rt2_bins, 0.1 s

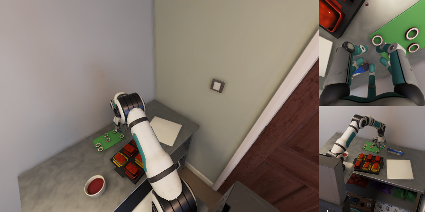R 700 -164 82, 0 -1 -100, 100 -5 0, 45, tips 0 -30 146, 28 -9 146, 18 25 147, -19 26 146, -28 -9 146. Base. Camera 4 125 866, 55 -56 -62, -71 -70 0

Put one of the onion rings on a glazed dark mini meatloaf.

0 126 135 123 128 128 129 184 128 128 128 129 128 127 128 128 128 129 127 128 127 128 128 128 128 128
